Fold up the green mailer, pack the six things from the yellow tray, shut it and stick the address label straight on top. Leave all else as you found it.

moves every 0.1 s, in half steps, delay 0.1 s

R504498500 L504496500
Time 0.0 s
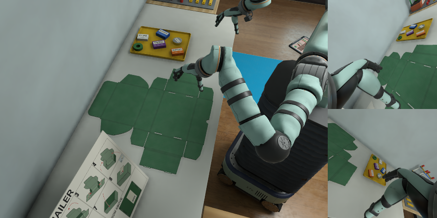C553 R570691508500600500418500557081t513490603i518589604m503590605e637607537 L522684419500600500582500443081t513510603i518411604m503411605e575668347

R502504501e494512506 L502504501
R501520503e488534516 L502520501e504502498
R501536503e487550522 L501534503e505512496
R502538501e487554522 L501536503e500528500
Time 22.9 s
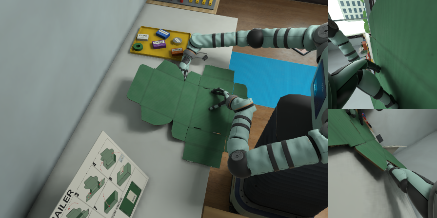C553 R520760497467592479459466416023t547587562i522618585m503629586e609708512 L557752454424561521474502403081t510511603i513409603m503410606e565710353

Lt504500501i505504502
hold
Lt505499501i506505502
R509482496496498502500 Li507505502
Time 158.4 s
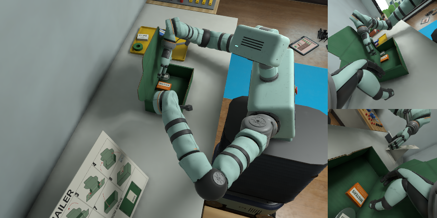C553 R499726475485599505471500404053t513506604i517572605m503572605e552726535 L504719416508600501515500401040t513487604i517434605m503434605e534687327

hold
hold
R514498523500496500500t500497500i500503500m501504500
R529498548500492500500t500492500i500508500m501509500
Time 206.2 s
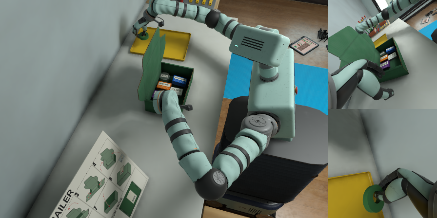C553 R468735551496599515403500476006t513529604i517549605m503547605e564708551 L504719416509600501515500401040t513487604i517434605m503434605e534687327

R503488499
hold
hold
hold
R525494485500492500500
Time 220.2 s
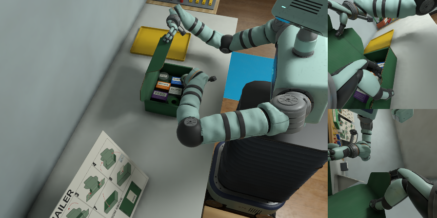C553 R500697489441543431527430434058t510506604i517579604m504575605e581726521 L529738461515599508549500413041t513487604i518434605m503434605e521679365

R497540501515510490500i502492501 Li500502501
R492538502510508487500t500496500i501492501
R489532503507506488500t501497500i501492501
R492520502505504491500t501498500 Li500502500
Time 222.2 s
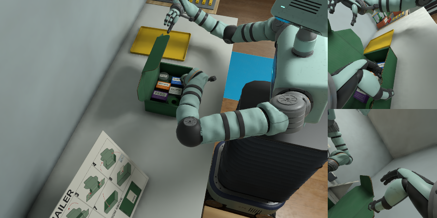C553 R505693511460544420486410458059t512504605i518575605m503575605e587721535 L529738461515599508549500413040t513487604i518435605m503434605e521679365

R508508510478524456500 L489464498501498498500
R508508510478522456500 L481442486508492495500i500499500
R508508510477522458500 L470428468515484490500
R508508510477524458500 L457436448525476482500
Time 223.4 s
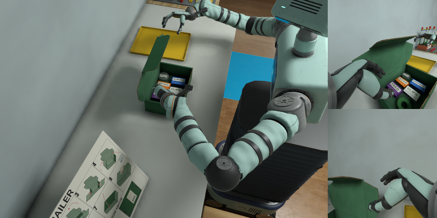C553 R509700520459541418409472531059t512504605i518575605m503575605e617715555 L499710430525567570590510458040t513487604i518435605m503434605e543669323

R493506503478522459500 L435466433536464475500
R479502492486514473500 L426472455529470480500
R468498483 L420482482520478486500
R477498488499502497500 L431490505511488493500
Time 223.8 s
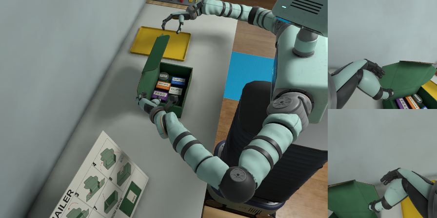C553 R507702519459541418410499544059t512504605i518575605m503575605e615708558 L485703419517546587598502480040t513487604i518435605m503434605e546672320

L452494518
L478496513
hold
hold
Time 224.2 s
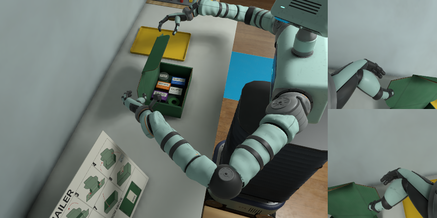C553 R504702518459541419411500545059t512504605i518575605m503575605e612708557 L474702421514541590599500485040t513487604i518435605m503434605e542677324

hold
hold
hold
R501498498
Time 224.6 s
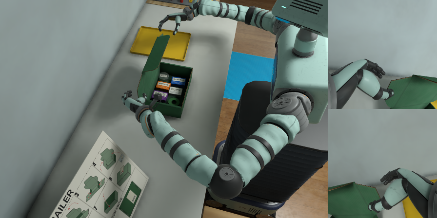C553 R504702518459541419411500545059t512504605i518575605m503575605e612708557 L474702421513541590599500485040t513487604i518435605m503434605e542677325

R501498498
hold
hold
R487502490500498500500t500501500i500498500m500497500 L502504513500498500500t500497500i500502500m500503500
R474508482500496500500t500503500i500496500m500495500 L502510527500496500500t500495500i500505500m500505500
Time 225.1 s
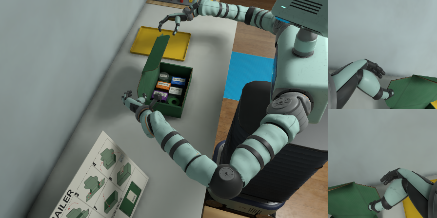C553 R504702518459541419411500545059t512504605i518575605m503575605e612708557 L474702421513541590599500485040t513487604i518435605m503434605e542677325

R475512476500496500500i500496500m500495500 L503512530
R485510475t500503500i500496500m500495500 L505510526t500496500i500504500m500505500e478472524
R494506480t500503500i500496500m500495500 L506504520t500496500i500504500m500505500e482470522
R498502487t500503500i500495500m500495500 L506500513t500496500i500504500m500505500
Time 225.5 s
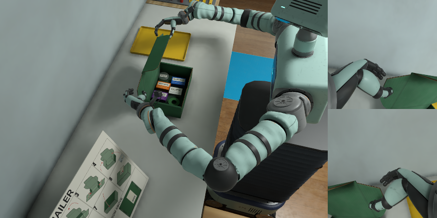C553 R498705513461541417410500543052t512506605i518571605m503570605e606711554 L474705427512541591599500487031t513483604i518439605m503439605e538672329

R500498493t500503500i500495500m500495500 L505498508t500496500i500504500m500505500
R502498497t500503500i500495500m500495500 Lt500496500i500504500m500505500
Rt500503500i500495500m500495500 Lt500496500i500504500m500505500
Rt500504500i500495500m500495500 Lt500496500i500504500m500505500
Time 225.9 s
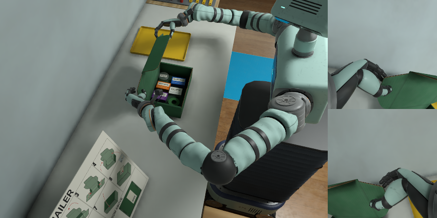C553 R498706511461541418410500543043t512509605i518565606m503564605e605711554 L474706429512541590599500487021t513479604i518444605m504445605e536668331

Rt500504500i500494500m500495500 Lt500496500i500504500m500505500
Rt500504500i500494500m500495500 Lt500496500i500504500m500505500
Rt500505500i500494500m500495500 Lt500496500i500504500m500505500
Rt500506500i500494500m500495500 Lt500496500i500504500m500505500
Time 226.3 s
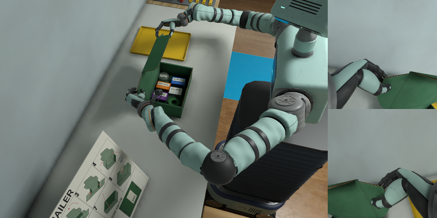C553 R498706511461541418410500543031t513514605i518558606m503557605e605711554 L474706429512541590599500487010t513474604i518449605m504452605e536668331

Rt500506500i500494500m500495500 Lt500495500i500504500m500505500
Rt500506500i500494500m500495500 Lt500495500i500505500m500504500
Rt500506500i500494500m500495500 Lt500495500i500505500
Rt500506500i500494500m500495500 Lt499500500i500505500m500501500
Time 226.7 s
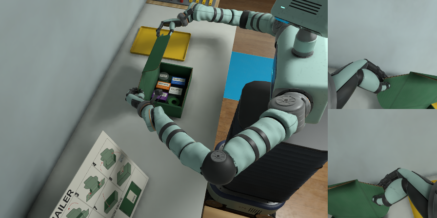C553 R498706511461541418410500543020t513520605i518552606m503552605e605711554 L474706429512541590599500487003t513470605i518453605m503456606e536668331

Rt500506500i500494500m500495500 Lt500495498i500502499m500503498
Rt500507500i500493500m500495500 Lt501489496i500504497m500505497
Rt500507500m500495500 Lt502483493i499507495m500507496
Rt500507500m500495500
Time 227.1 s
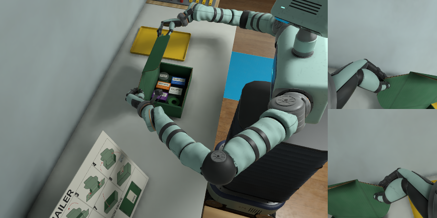C553 R498706511461541418410500543005t513527605i518545606m503546605e605711554 L474706429512541590599500487000t513469604i518457604m503457605e536669331

Rt500507500 L504496500i499507497
Rt500506498i500495498m500499499 L509498505503500499500
R507498497497506501500t501511496i499491497m500498498 L518500516504498498500m502507496
R513498494496512502500t502517493i498487495m501496497 L520498505504490498500e488400539
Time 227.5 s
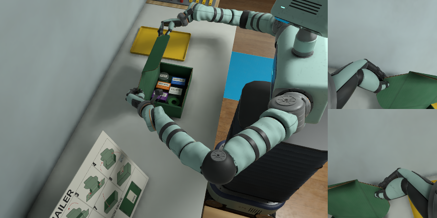C553 R498706511461541418410500543000t512530606i518542605m503543606e605711554 L475706429512540591599500487000t513467604i517457604m502457605e536668331

R519498488496516502500t503518493e507510492 L519494493503480502500e495404539
R522498483496518502500t503518493e513532487 L523494493503476502500e499432532
R524498480496522502500 L529498499503474499500
R523496474495526504500 L533496504503472499500
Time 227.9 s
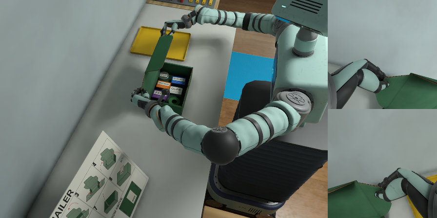C553 R501706510451538422415501553000t513530605i521540605m504542605e609715552 L478705429501537593600500499000t512467604i517457604m504456605e536650337

R520496470497526505500 L536496510504470500500
R518496466497526505500 L536498517504470500500t503487495m500510495
R515496464497526505500 L535498523504470500500e478498540
R513498463497528505500t502519493i495489495m499499500 L533498527504470500500e474508547
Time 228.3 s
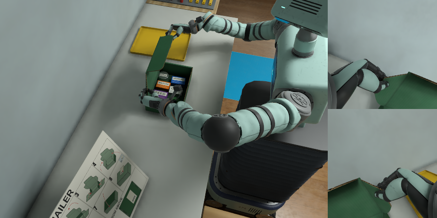C553 R505705506436535432427500569000t513530605i521540605m504541604e611727544 L484705429480534592598500521000t512466603i517456604m504456605e535643343

R512500461498532503500 L533500527503468502500t502485495m500508497e470512554
R515500460498540503500 L536500529503462502500e464518567
R516502458497548505500 L537502532503454502500e457530591
R514504457497552505500 L539502533505448503500e460536609
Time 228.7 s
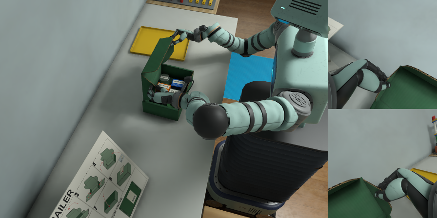C553 R507706500419532450447500585000t513530605i518541605m503541604e607739527 L490705433456531584589500547001t514470605i517456604m504456606e529646354

R516508458497548505500 L538508530505450503500e468542614
R517510461500540504500 L537512527505456503500e480538610
R525520466500530504500 L542520519503468502500e491530595
R535530472500520504500 L548528510502478504500e502518590
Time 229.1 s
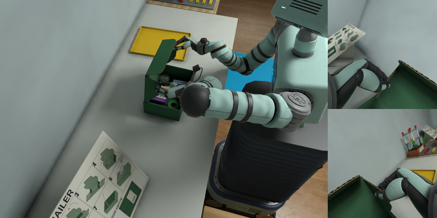C553 R511707494406528482481500598000t513531605i518542605m503542605e604746503 L496707437427528562565500576002t514470605i517455605m505455607e522652377

R537536478 L545534504
R531540484500502500500 L539536501500498500500t501483493m499511494
R526544488 L534540497
R524546491 L530542497501502498500
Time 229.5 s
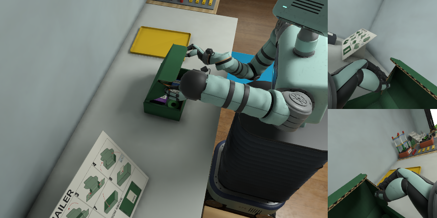C553 R520715490404525492492500600000t513531605i518542605m503542605e616750499 L506715437419525553555501583002t513469605i517454605m503456606e523656395

R520548494e538506518 L524544496m501507496
R516546496 L519542495
R512542500 L514536497
R509536501 L511530497
